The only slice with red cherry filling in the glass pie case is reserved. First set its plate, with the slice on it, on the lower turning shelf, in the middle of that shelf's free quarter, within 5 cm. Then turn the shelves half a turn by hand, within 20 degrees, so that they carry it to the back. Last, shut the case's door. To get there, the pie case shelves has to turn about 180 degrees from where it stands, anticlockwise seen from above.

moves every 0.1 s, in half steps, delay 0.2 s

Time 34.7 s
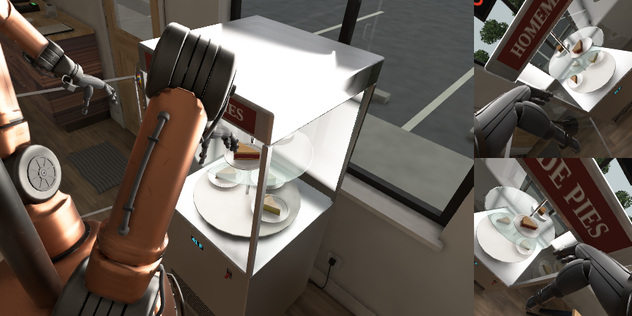C538 R492634424500600501571499570081t513490603i518589604m503590605r489590602e486543343 L400634475501600500428500430080t513510603i518411604m503411605r489410602e381539401

hold
R500502500 L500502500
R500508500e500508500 L500508500e500508500
R500516500e500518500 L500516500e498518499
R498526499e500528497 L500526500e500528497
R498532499e501534498 L498532499e501534498
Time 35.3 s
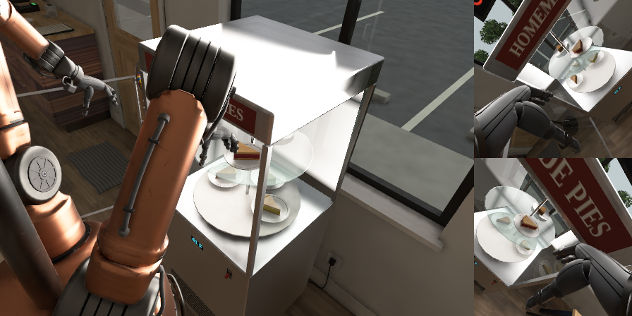C538 R492635424500600501571499570081t513490603i518589604m503590605r489590602e487543343 L400635475501600500428500430080t513510603i518411604m503411605r489410602e381540402

R500540500e500540500 L500540497e500538500
R500546500e499542504 L501546498e499542504
R500550500e499544504 L500550500e501544506
R500546500e499542502 L500546500e502544504
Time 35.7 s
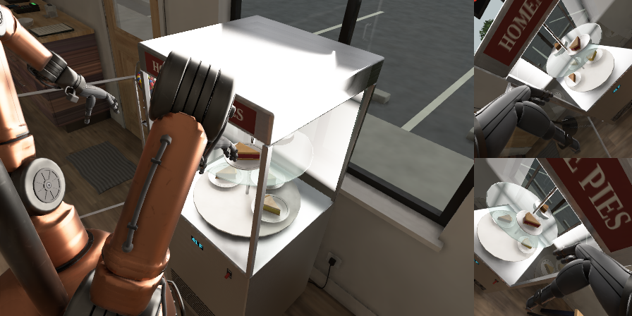C538 R492644424500600501571499570081t513490603i518589604m503590605r489590602e487551343 L400643475501600500428500430080t513510603i518411604m503411605r489410602e381547402

R501540498e500542500 L500542500e500542500
R501538498e501540498 L500540500e500542500
R501540498e500542500 L498540499e500540500
R500542500e500542500 L501540498e500540500
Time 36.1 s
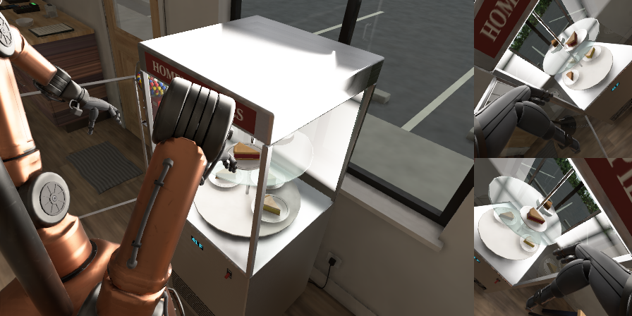C538 R492654424500600501571499570081t513490603i518589604m503590605r489590602e486560344 L400653475501600500429500430080t513510603i518411604m503411605r489410602e381556402

R498540499e500540500 L500540500e498540499
R498540499e500540500 L500540500e500540500
R500538500e500540500 L498538499e500540500
R500538500e500540500 L500538497e501540498
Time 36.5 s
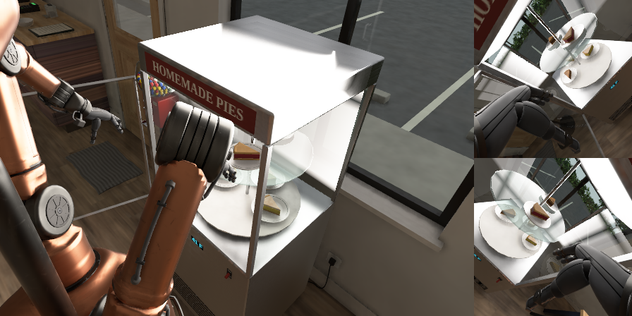C538 R492663424500600501571499570081t513490603i518589604m503590605r489590602e486569344 L400662475501600500428500430080t513510603i518411604m503411605r489410602e381565402

R501540498e500540500 L500540500e500540500
R501540498e500540500 L500540500e500540500
R500538500e500540500 L500538500e500540500
R500540500e500540500 L501540498e500540500
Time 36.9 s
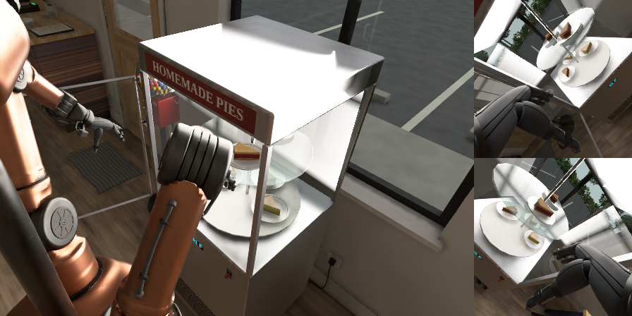C538 R492672424500600501571499570081t513490603i518589604m503590605r489590602e486578344 L400671475501600500428500430080t513510603i518411604m503411605r489410602e381574402

R500540500e500540500 L500540500e500540500
R498540499e500540500 L500540500e500540500
R500536500e501540498 L500536500e500540497
R500540500e500540500 L501540498e500540500
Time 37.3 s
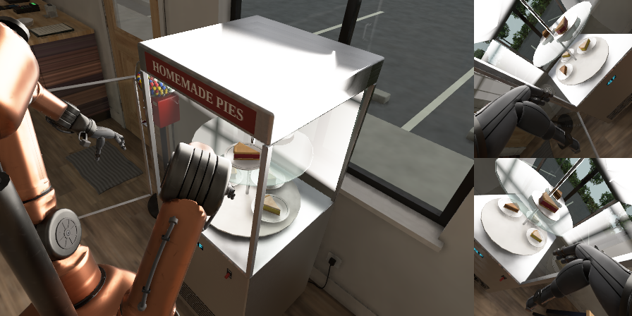C538 R492680424500600501571499570081t513490603i518589604m503590605r489590602e486587344 L400680475501600500428500430080t513510603i518411604m503411605r489410602e381583403

R500538500e500540500 L501538498e500540500
R498538499e500540500 L500538500e500540500
R501540498e500540500 L498538499e500540500
R501538498e500540500 L498538499e500540500
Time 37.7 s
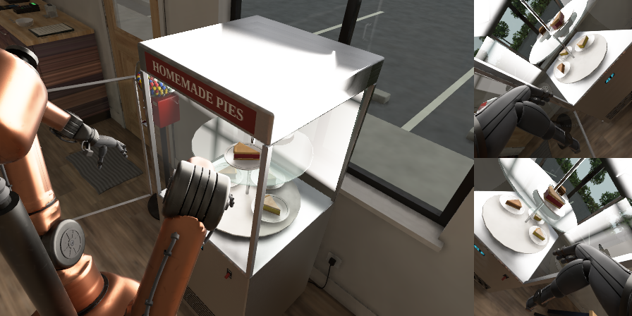C538 R492689424500600501571499570081t513490603i518589604m503590605r489590602e486596344 L400689475501600500428500430080t513510603i518411604m503411605r489410602e381592402

R500540500e500540500 L500540500e500540500
R500538500e500540500 L500540500e500540500
R500536500e500538497 L500536500e500540497
R500530500e499538494 L500530500e500538493
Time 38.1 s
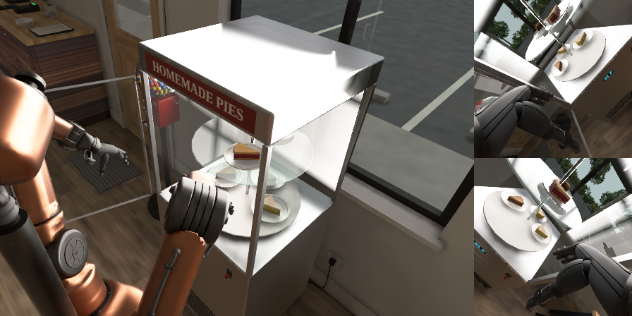C538 R492698424500600501571499570081t513490603i518589604m503590605r489590602e487604344 L400698475501600500428500430080t513510603i518411604m503411605r489410602e381600402

R498522499e499530494 L501522498e500530493
R498512499e500516497 L501512498e500516497
Re500506500
hold
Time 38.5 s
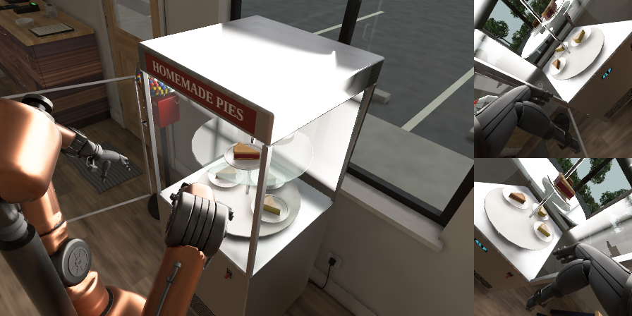C538 R492704424500600501571499570081t513490603i518589604m503590605r489590602e486612343 L400703475501600500428500430080t513510603i518411604m503411605r489410602e381609401

hold
R501500498t500501500i500499500m500499500r500499500 Lt500499500i500501500m500501500r500501500
R500494493502492501500t500512501i500488501m500488500r500488500 L511492496501496498500t500489501i500512501m500512500r500512500
R499486484503484500500t500512501i500486501 L523484492502492497500t500488501i500514501r500512500
R502478474503474500500t500514500i500487500m500488500r500489500 L534478488504490498500t500486500i500513500m500512500r500511500
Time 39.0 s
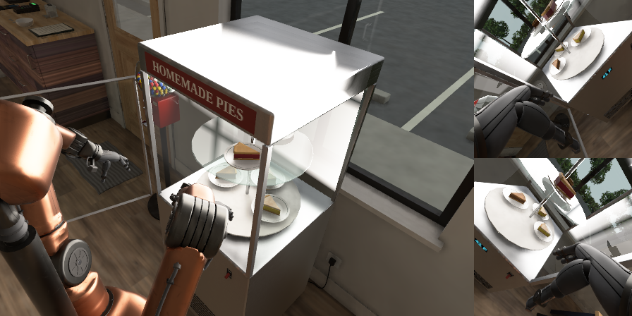C538 R492704424500600501571499570081t513490603i518588604m503589605r489590602e486613343 L400704475501600500428500430080t513510603i518412604m503411605r489410602e381609401

R501472468504466501500t500512500i500489500m500488500r500489500 L541474486504488498500t500488500i500511500m500512500r500512500
R502468467507464500500t500513500i500488500m500488500r500488500 L549468484504484495500t500487500i500512500m500512500r500512500
R502466467507464500500t500513500i500488500m500488500r500488500 L552464484505482494500t500487500i500512500m500512500r500512500
R501466468506464502500t500511500i500488500m500488500r500488500 L555464484506482495500t500488500i500512500m500512500r500512500
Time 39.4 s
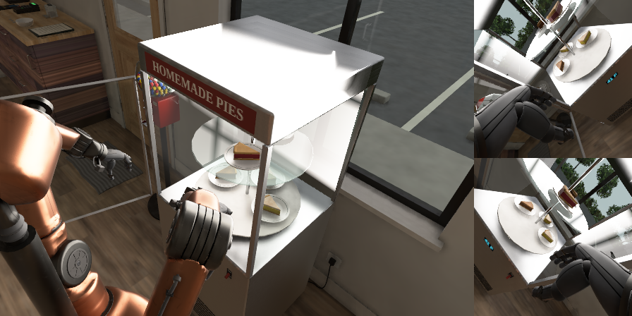C538 R492700419500600503557497582054t513506604i518571605m503574605r490574602e489609334 L407699473502600502434503425054t513494604i518429605m503426605r490426602e381607396

R501468468504464501500t500509500i500495500m500492500r500492500 L556464485506484495500t500491500i500505500m500508500r500508500
R502468467504464501500t500503500i500496500m500494500r500494500 L558466489506486492500t500497500i500504500m500506500r500505500
R503468470506464502500t500503500 L559468492506488492500t500497500r500503500
R502468471507464500500t500505499i500494499m500497499r500498500 L559470494507490490500t500495499i500505499m500502499
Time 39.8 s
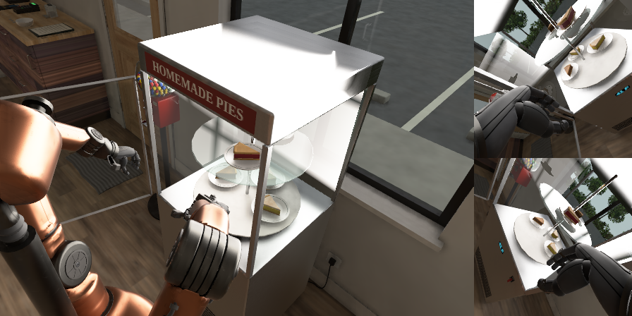C538 R492692412499600508532493594026t513520605i518558605m503559605r490560602e491606320 L419692470506600507444509417025t513480605i518442605m503441605r490441602e380604388

R504470471506466499500t500500499i500499500m500499500 L557472498508492489500t500498500i500501500m500501500
R504474475504470498500t500500501 L550480503510498490500
R503478480504474498500t500499500e522510464 L544488508509502492500
R502480481506476499500e517508470 L539492512507506490500t500501500
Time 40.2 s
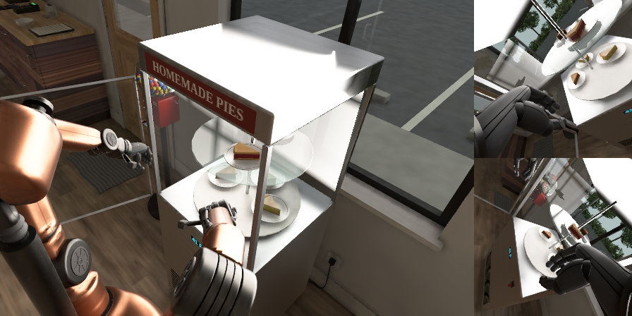C538 R493685406496599511507489599018t513524604i518554605m503556605r490557602e497607307 L432685468512598513452517414018t513476604i518446605m503444605r490443602e383603385

R502482484504478501500e519510474 L533492512507506490500
R502484487503480500500 L534494511509506492500
R503484490504482498500 L530496510508506493500
R504484491506484499500 L524496511508506493500
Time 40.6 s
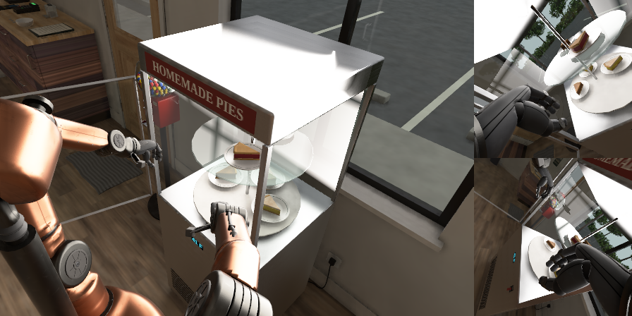C538 R493680401494599514489485598020t513523604i518555605m503556605r490556602e501609300 L440683471519597518451525417020t513477604i518445605m503444605r490444602e382604389

R508480493508480499500 L528496513509508492500
R511476498514476498500 L534498518510512490500
R518476513521484498500 L539500522511514488500
R524484535526500495500 L539500524512516487500
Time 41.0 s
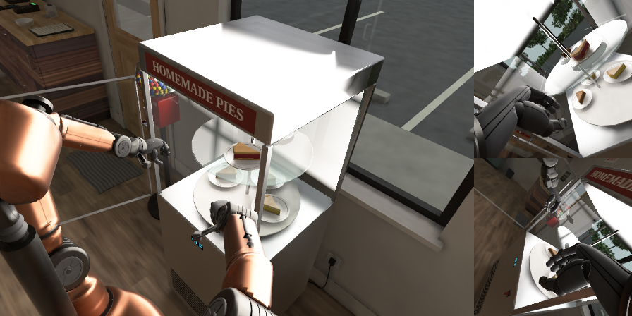C538 R494676399494598518475481595020t513523604i518555605m503556605r490556602e506612296 L446682473525594523449533421020t513477604i518445605m503444605r490444602e383605393

R523496552526512495500 L536502525512516487500e536510532
R520506560525522496500 L535502526512516487500
R522510561524528498500 L538502526514518488500
R522512561523532500500 L534502528513516490500
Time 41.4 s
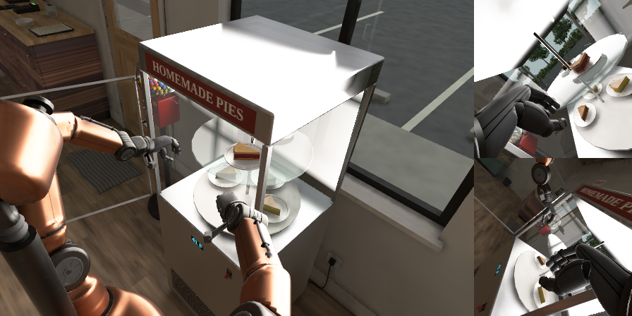C538 R499673407496594535472465589020t513523604i518555605m503556605r490556602e512617296 L455682479536589528444544430020t513477604i518445605m503444605r490444602e390606399

R520512560521532498500 L535502526511516488500
R520510560521532498500 L535502526512516487500
R522510561521534498500 L535504526512516487500
R522514561520534497500 L538502526514516488500
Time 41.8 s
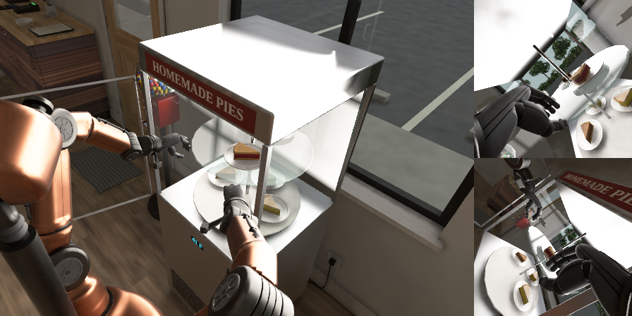C538 R504675421506587550490451587020t513523604i518555605m503556605r490556602e508613308 L464682484547583530440555442020t513477604i518445605m503444605r490444602e397610407

R520514560521532496500 L535502526514516488500
R519514562522532497500 L535502526512516487500
R519514562521532498500 L535504526512516487500
R518514563520532497500 L537504528511516488500
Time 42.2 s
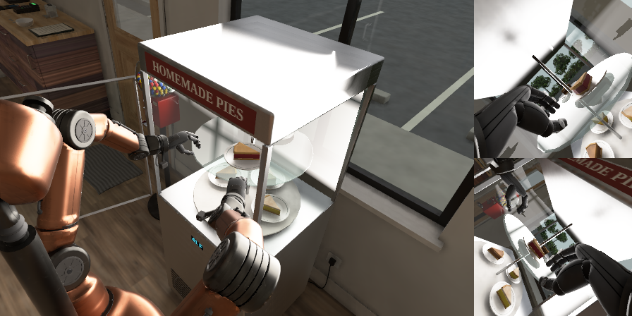C538 R509678435520578560510438578020t513523604i518555605m503556605r490556602e506615324 L472683490558575532439566456020t513477604i518445605m503444605r490444602e404616415

R515514564520530497500 L536502525511516488500
R516514562521530498500 L532502521511514488500
R515512556520528497500 L526502519510512490500
R510510543514522498500 L521500516508510493500
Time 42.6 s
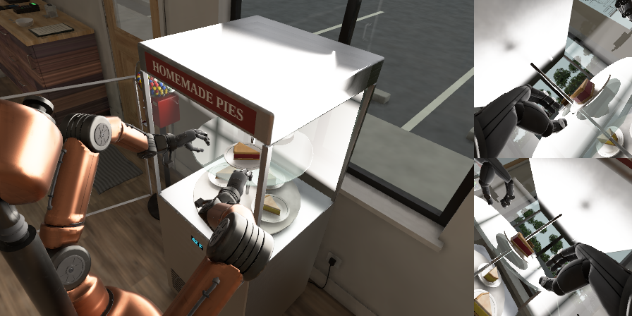C538 R513681449535568564526427563020t513523604i518555605m503556605r490556602e506623342 L480683496569566530441575469020t513477604i518445605m503444605r490444602e410624424

R505506526508514499500 L516498509506506495500
R502500511506506499500 L508498503
L500500500
L498498499500500500500
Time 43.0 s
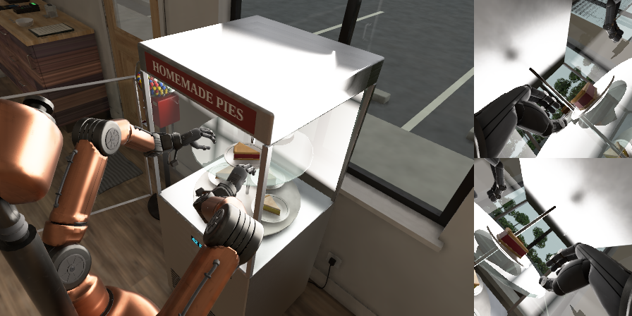C538 R516683459546561564535421550020t513523604i518555605m503556605r490556602e503632354 L485683500575560528444580478020t513477604i518445605m503444605r490444602e413630428

hold
R506502505 L505500506
R517504518 L516504515
R529508532 L531508528
